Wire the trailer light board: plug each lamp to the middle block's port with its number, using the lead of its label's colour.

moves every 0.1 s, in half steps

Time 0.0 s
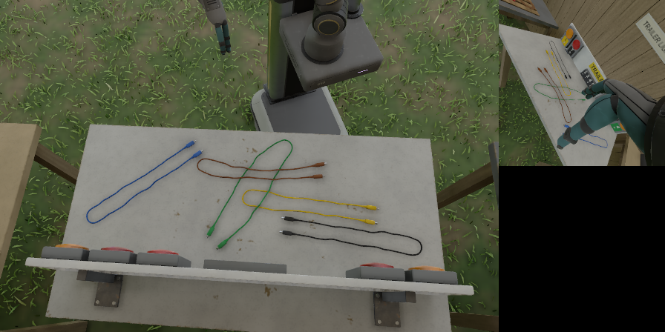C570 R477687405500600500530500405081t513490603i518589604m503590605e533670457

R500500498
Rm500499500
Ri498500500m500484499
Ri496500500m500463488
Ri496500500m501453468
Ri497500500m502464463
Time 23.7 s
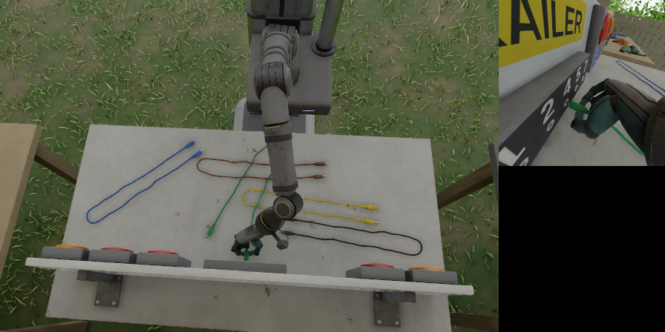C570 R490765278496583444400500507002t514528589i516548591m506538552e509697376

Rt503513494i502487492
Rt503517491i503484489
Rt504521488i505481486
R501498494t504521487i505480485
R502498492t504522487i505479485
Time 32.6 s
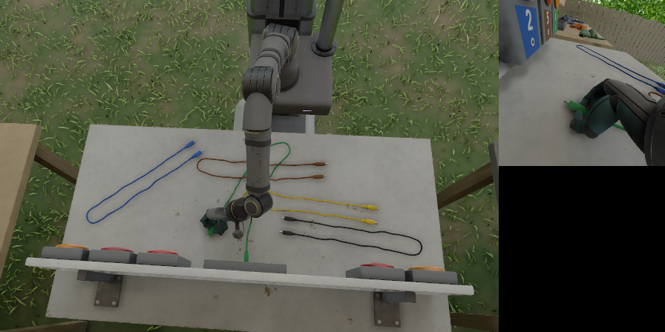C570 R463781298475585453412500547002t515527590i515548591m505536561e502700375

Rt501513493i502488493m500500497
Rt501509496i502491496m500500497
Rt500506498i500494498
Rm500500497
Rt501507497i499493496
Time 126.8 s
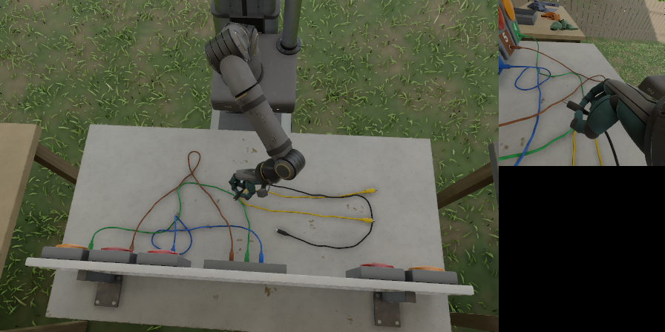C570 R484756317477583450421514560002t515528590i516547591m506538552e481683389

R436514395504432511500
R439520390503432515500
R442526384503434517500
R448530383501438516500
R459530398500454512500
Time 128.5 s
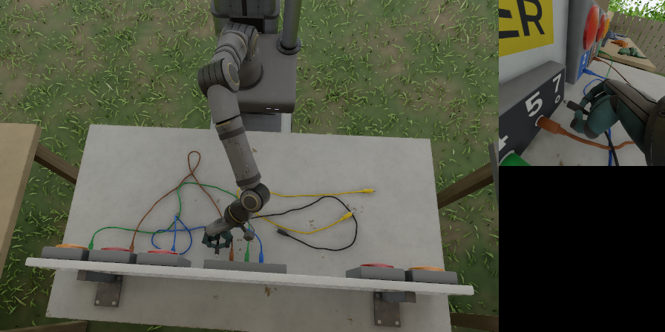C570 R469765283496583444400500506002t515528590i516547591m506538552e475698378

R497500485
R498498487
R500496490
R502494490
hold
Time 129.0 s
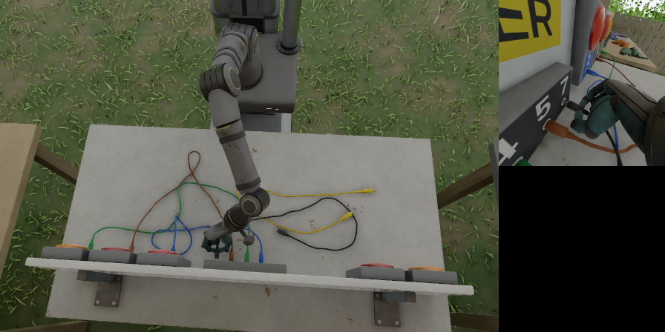C570 R469766280496583444400500506002t514528590i516547591m506538552e476700377

hold
hold
hold
R501496496t504518490i504483488
R501496494t504521487i505480484
R502496492t504522486
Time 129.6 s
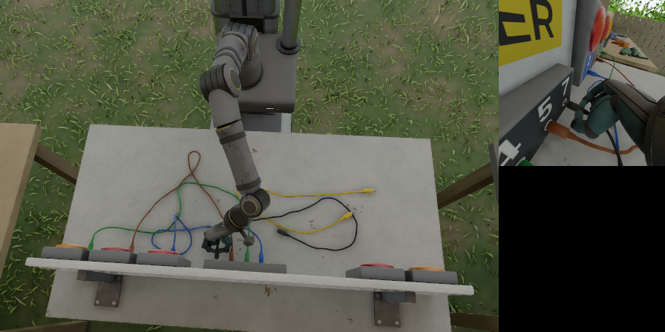C570 R469765280496583444400500506002t514528590i515547591m506538552e476700376

R502496490t504523486i505478483
R501496486
R501496484
R502496482
R504498480i506477481
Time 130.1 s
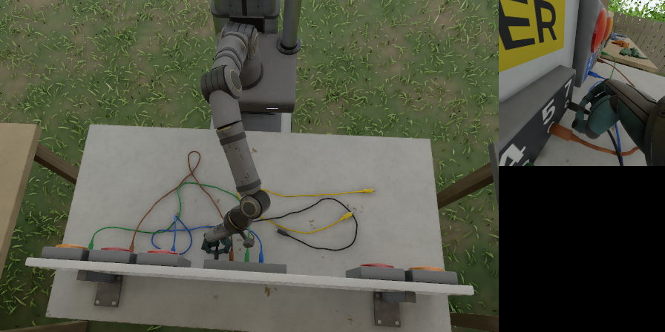C570 R469765279496583444400500507002t512529590i515548592m506538552e476701376

R504498480
R505500485
hold
hold
R503500486
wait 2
R501500494
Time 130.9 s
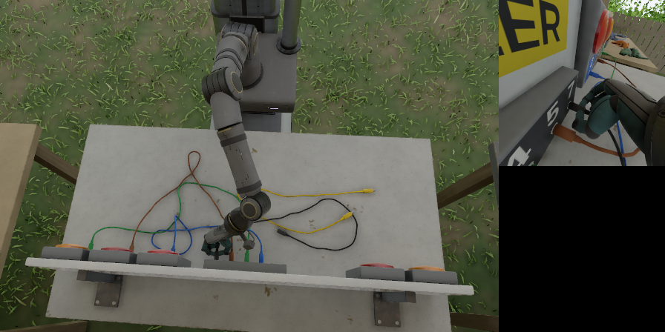C570 R469765278496583444400500507002t512529590i515548592m506538552e477703375

R500500502
R499500504
R499498506
R499498506t505523485i506478482
hold
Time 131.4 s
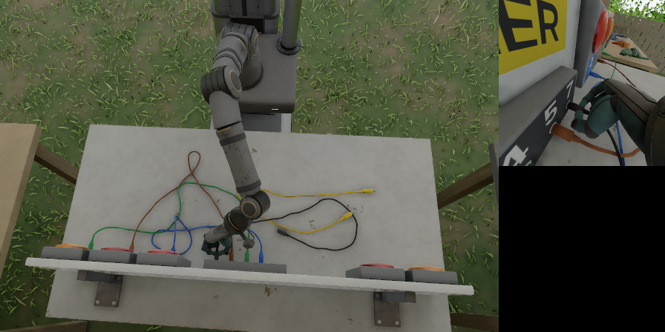C570 R469765278496583444400500506002t514528590i515547592m506538552e476701376

hold
hold
Rt502513493i503487492
Rt499500500i500499500
Rt500499500i500501500
Rt500498500i500502500
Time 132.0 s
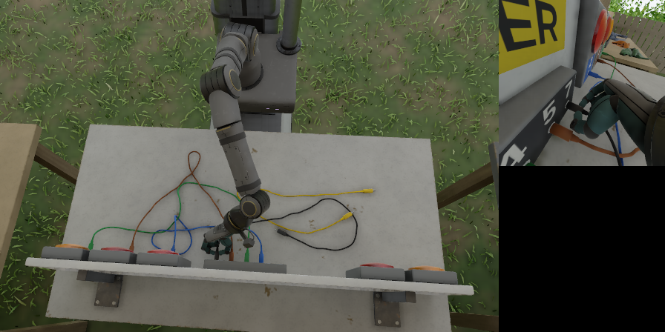C570 R469765279496583444400500506005t515526591i515549593m506538552e476701376

Rt500499499i500502499
Rt500498499i500502499
Rt499492499i499509499m500499504
Rt499489501i499509500m500499505
Rt499490500i499507500m500500505
Rt499492500m500500505
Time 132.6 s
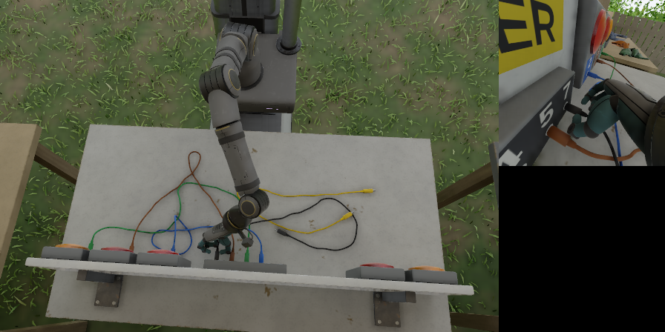C570 R468764279496583444400500506014t514520590i514557592m506537556e476700376

Rt499493500m500500505
Rt500493501
R505490507504498501500t501494501
R498472518509492504500t502495501
R485456532518484510500t502496500
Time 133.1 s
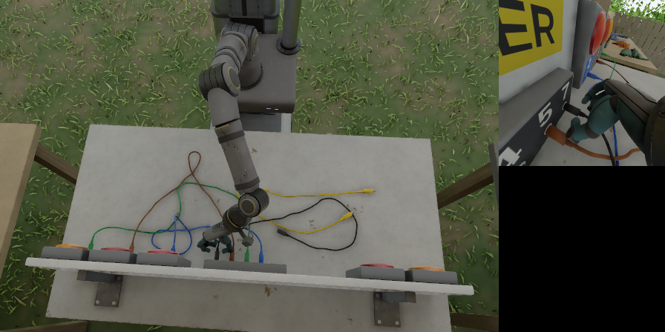C570 R468764280497583445400500506020t514515590i514559592m506537562e475699377

R465448542531472519500t500503500
R448452545542464525500t500506500
R439460541549458530500m500499501
R431470537549458532500t500504500
R425478536549458532500
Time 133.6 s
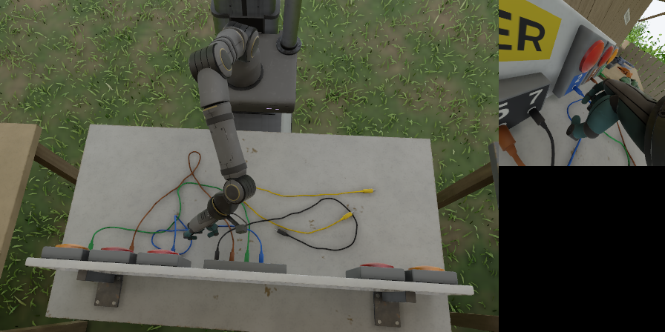C570 R458754289491595470404484477016t514519591i514559592m506536562e470690385

R417484536549458530500
R413490535551458531500
R408496532551458529500
R406502530552458527500
R405508528552458525500
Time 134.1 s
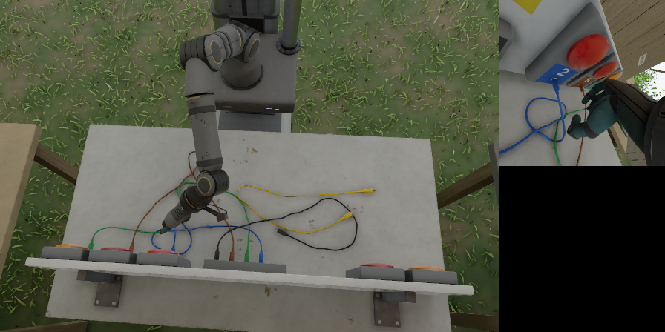C570 R439752298474597501421480442015t514520591i514559592m506536563e464687389

R405512528552458525500
R407518526550456526500
R409522524550456526500
R424526521544460525500
R442526515534470521500
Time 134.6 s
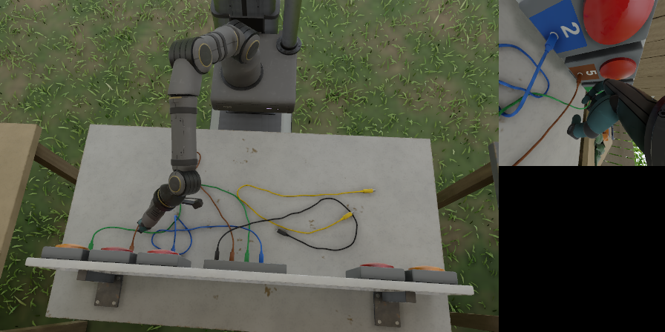C570 R420755304455586523445493417015t514520591i514559592m506536563e458690390

R463520509522480515500
hold
hold
hold
hold
B500502500
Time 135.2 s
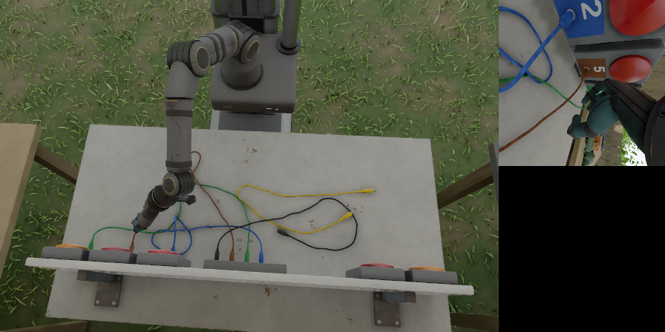C570 R414758305445579528455500411015t514520591i514559592m506536563e457691390

B500508500
B500518500
B500529500
B500539500
B500547500
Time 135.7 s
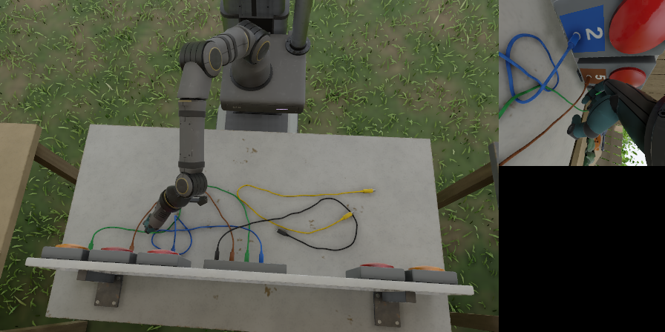C570 R424758305445579527455500411015t514520591i514559592m506536563e467691389

B500555501
B499561501
B499566501
B500570500
B500573500
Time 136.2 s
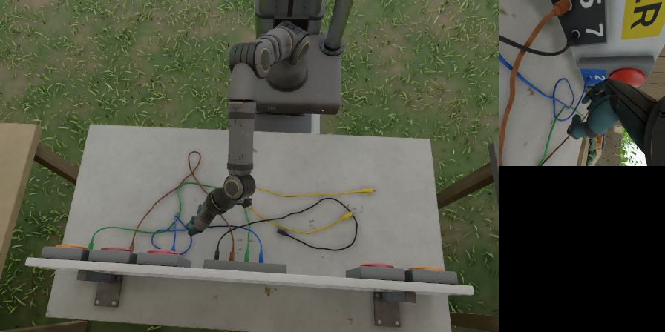C570 R456758303445579527455500411015t514520591i514559592m506536563e499691387

B500574500
B500573501
B500570501
B500567501
B500562500
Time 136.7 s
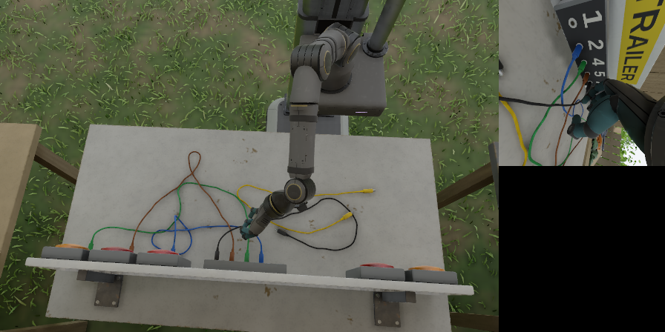C570 R493758300445579527455500411015t514520591i514559592m506536563e535691385

B500556500
B500549500
B500541501
B500532500
B499521500
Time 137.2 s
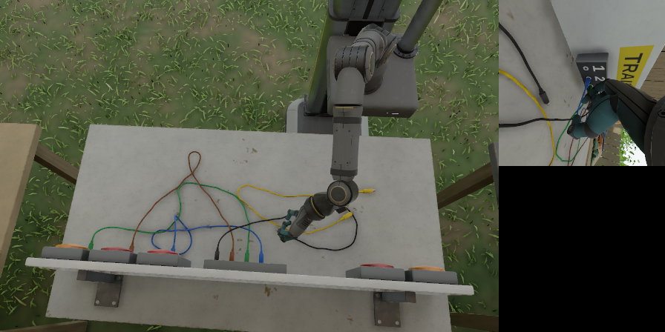C570 R517758299445579527455500410015t514520591i514559592m506536563e559691383

B499511500
hold
hold
hold
hold
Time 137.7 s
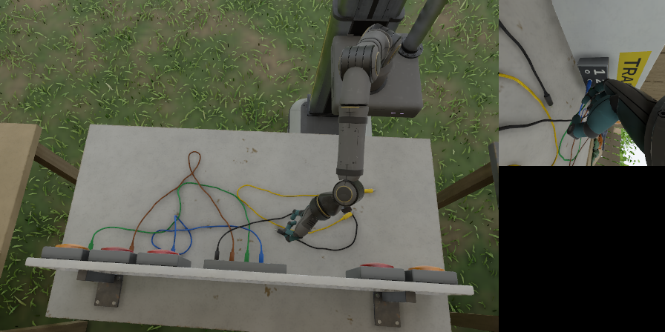C570 R519758299445579527455500410015t514520591i514559592m506536563e562691384

R500502498t500499500i500499500
R502516490
R502536480500498500500t500503499i501496498m500500499
R504558470t500501500i500499500
R505572466500496500500t500504499i500496499
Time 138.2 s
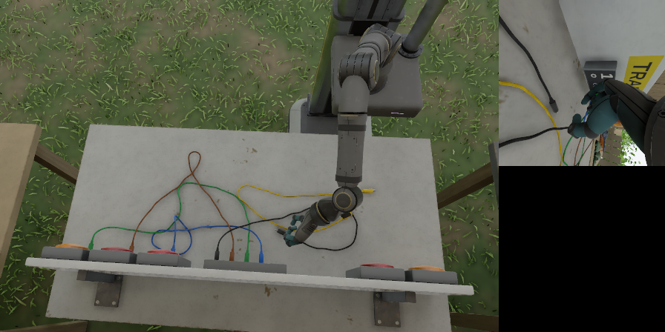C570 R520763296445579527456500410013t514521590i515556591m506536562e562695381

R506570469500496500500t500500501i500501501m499500500
R504558478500496500500
R502548488t500499500
R501540496
R500532498
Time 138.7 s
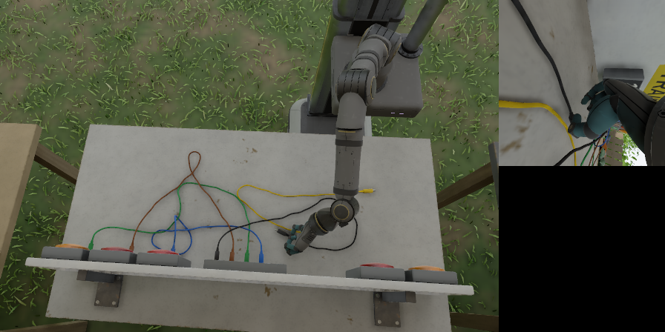C570 R521777292444579526458500409013t514521590i515557592m505536562e562704375

R500524500
R497516504
R492510509
R487504514
R482500517
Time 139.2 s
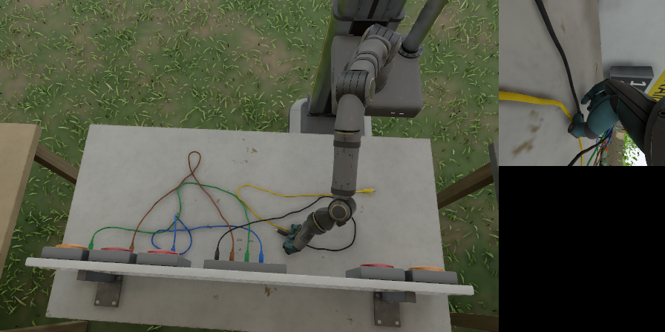C570 R520780293444579526458500409013t514521590i515557592m505536562e561705375

R480500518
R478500516t500500501
R483502511
R488502508
hold
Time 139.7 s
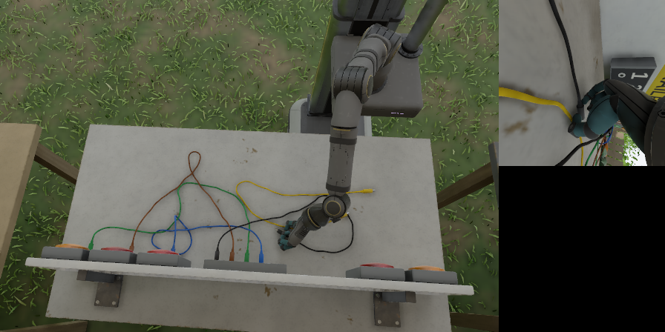C570 R516780296444579526458500409013t514522591i515557592m505536562e560703376

R495502503
hold
R498502500t500499500
hold
Rt501502500i500497500
Rt500505500i500495500
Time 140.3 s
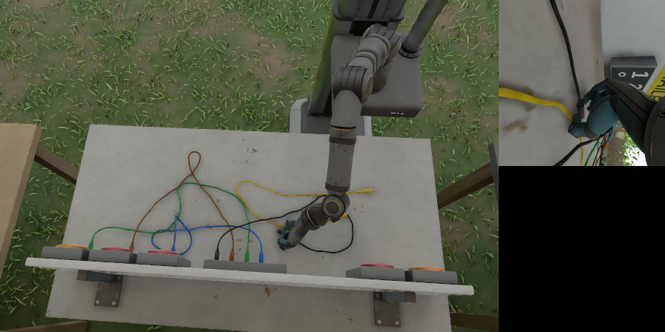C570 R516780296444579526458500409012t514522590i515556592m505536562e560703377

R498500500i500495500
Rt501504500i501495500
Ri501495500
R500500500t501502500i501495500
Rt500502500i500495500
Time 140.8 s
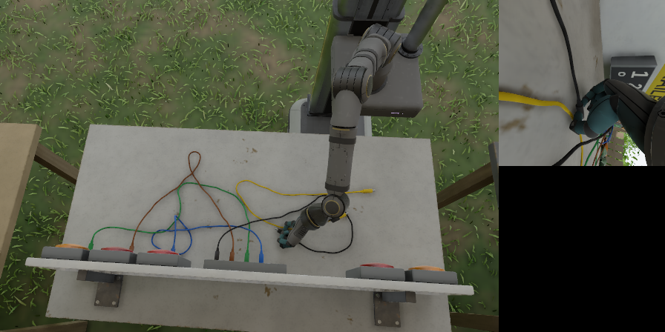C570 R516780296444579526458500409004t514526591i516549592m505536562e559703377

Ri500499500
Rt501503499i501496498
Rt501507496i501492495m501500498
R502498500500498500500t502510495i502489494m501500497
R508480500502492500500t502509496i502491496
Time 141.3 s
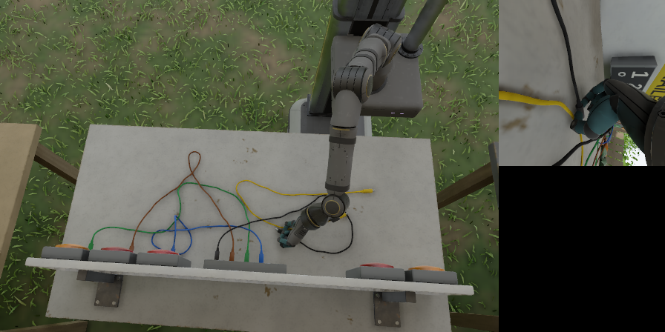C570 R516780296444579526458500409003t514527590i515548591m505536560e559703377

R518458500502482502500t501506498i501494498m500500497
R533438500501464504500t501505498i500495498
R548434504503446507500m500500497
R562436504503436507500
R571444504503432507500m500500497
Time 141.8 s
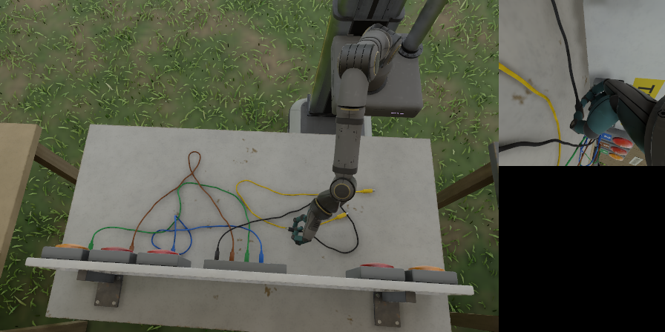C570 R525767296435576507490501400003t514526591i516547592m506536556e561691384

R575452505503432507500t501506497i501494497
R577460503501430506500t501507497i501493496
R576466505501430504500t501508496i501492495m500501499e505462548
R577472503500430502500t501509496i501491495m500501499
R579480504500430502500t501510495i501490494
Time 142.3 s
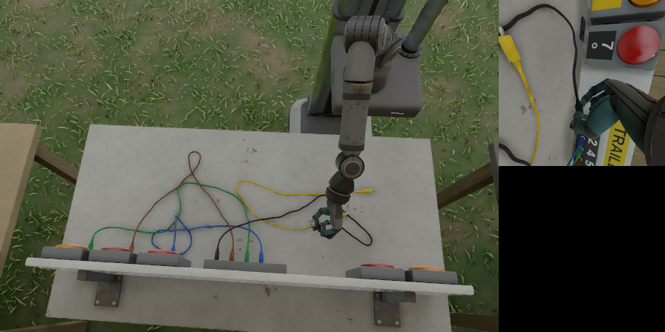C570 R541759295438573473541502409003t515526591i517547592m506537553e563680396

R579486504500432500500t501511495m500501499
R579492504500430498500
R579498502502430498500
R577506501503430496500
R580512500503430496500
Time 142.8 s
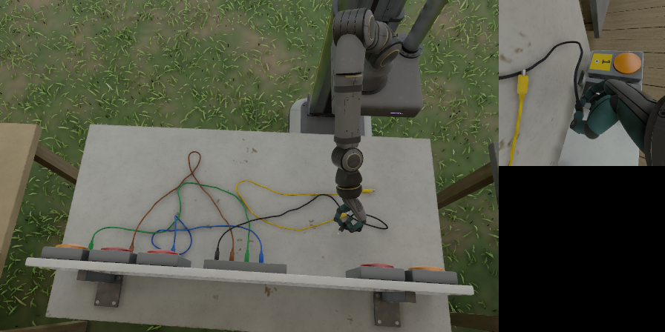C570 R558758295457574449578502437003t514527591i517547592m506538553e557681401

R580518498503432496500e478528479
R580526498503432496500e484532468
R580536496505432495500t502508496i500493496
R582546496507430495500t501505498i499495498
R578560495507432497500
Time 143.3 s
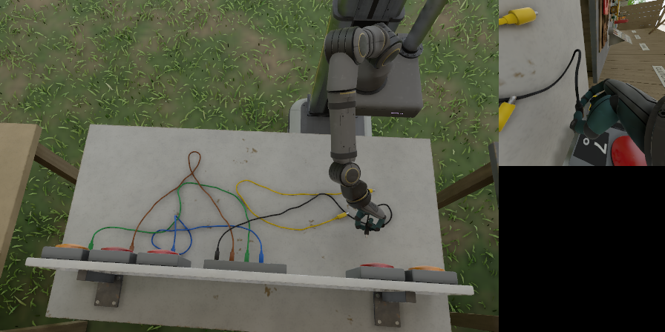C570 R577764294489577437599501484004t515526591i517547592m506538553e554688394

R574570497506434499500
R555570499504450499500
R537562499504466499500
R518544500
R508528500
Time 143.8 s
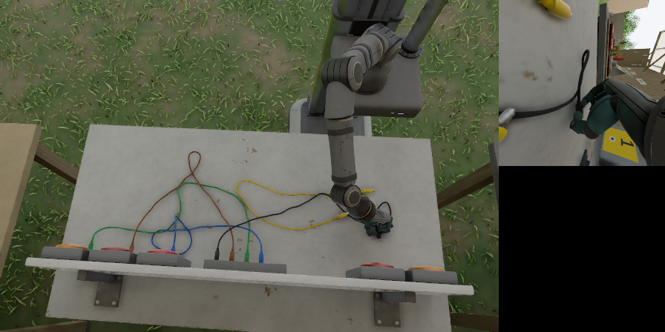C570 R589779294512579440598500519004t515526591i515547592m506538553e553701383

R502514500500498500500
hold
Rt501506497i501495497
Rt501507497i501494496
Rt501508497i501493496
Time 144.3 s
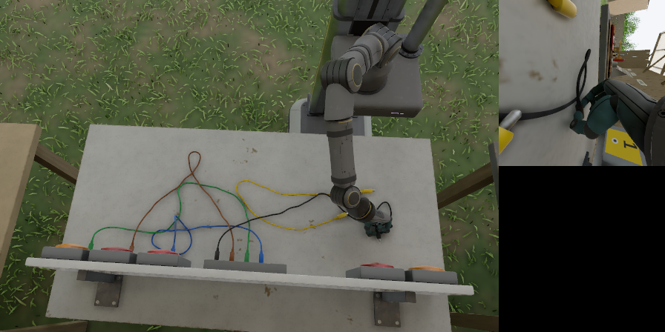C570 R589780294512579440598500520004t514526591i515547592m506538553e553702382

R500498500t501510496i502491495
R502480502t501512494i502489493
R503458507500498500500
R510428510500494500500t501509496i500492495
R520412512500490500500t501505498i498495497
